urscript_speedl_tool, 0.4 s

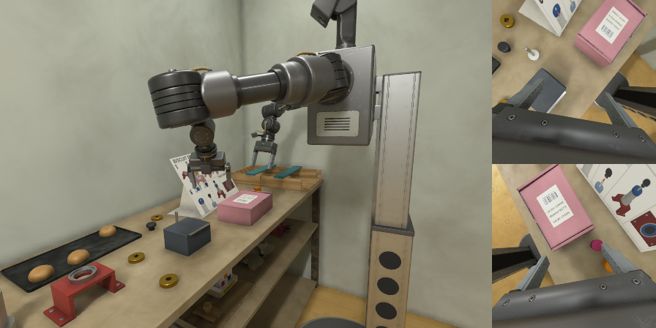R 68 242 1244, -27 93 -26, -71 -1 71, 99. L -127 227 855, 2 91 42, 100 0 -5, 110. Base. Camera 440, -1 18 98, 100 3 0

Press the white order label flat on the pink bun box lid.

speedl(in_tool([-0.129, 0.044, -0.085, -0.08, 0.10, 0.23]), a=5) # right
rq_move(0) # right
speedl(in_tool([0.001, 0.000, 0.000, 0.00, 0.00, 0.00]), a=5) # left
rq_move(0) # left
set_base([0.000, 0.000, 0.000])
